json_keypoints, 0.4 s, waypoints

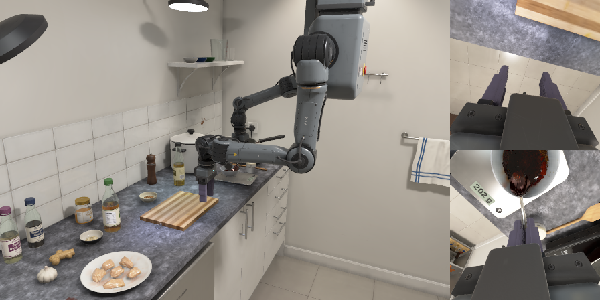R 531 -395 139, -5 -13 -99, 94 -34 0, 9. L 409 250 155, 0 0 -100, 8 -100 0, 55. Base. Camera -198 1371 708, 41 -87 -28, -90 -43 1
{"right": {"points": [537.1, -380.0, 258.1, 517.9, -390.6, 139.2, 545.0, -400.4, 139.2]}, "left": {"points": [409.0, 250.3, 274.6, 412.5, 212.9, 154.6, 406.3, 287.9, 154.6]}, "base": [0.0, 0.0, 0.000]}

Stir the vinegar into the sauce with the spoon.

{"right": {"points": [572.6, -378.4, 259.1, 557.6, -390.5, 140.3, 576.4, -397.3, 140.3]}, "left": {"points": [409.5, 250.5, 274.8, 413.1, 213.2, 154.8, 406.9, 288.2, 154.9]}}
